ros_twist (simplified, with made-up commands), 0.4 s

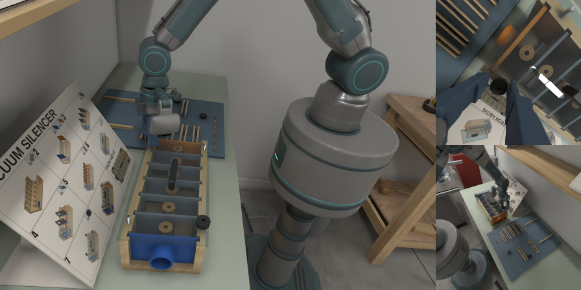R 553 172 128, 1 0 -100, -55 84 -1, 38. Base. Camera 353 820 621, 2 -81 -58, -98 -12 14

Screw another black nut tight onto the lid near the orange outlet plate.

twist: {linear: {x: -0.016, y: -0.030, z: -0.001}, angular: {x: -0.01, y: 0.01, z: 2.02}}
gripper: {position: 0.038}
cmd_vel: {linear: {x: 0.000, y: 0.000}, angular: {z: 0.000}}
